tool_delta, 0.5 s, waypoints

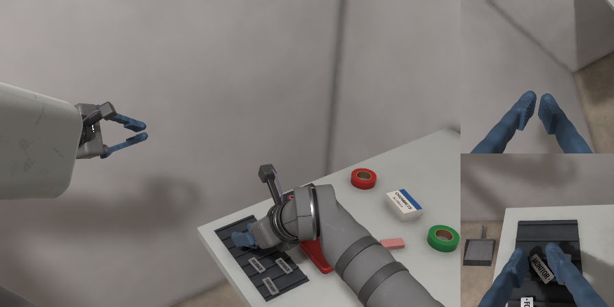R 2 686 688, -43 72 55, 79 1 61, 24. L -222 542 862, 56 48 68, 15 75 -65, 5. Camera 718, -3 58 82, 100 5 0

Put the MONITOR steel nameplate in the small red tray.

R492500509499500500493 L500500500500500500502
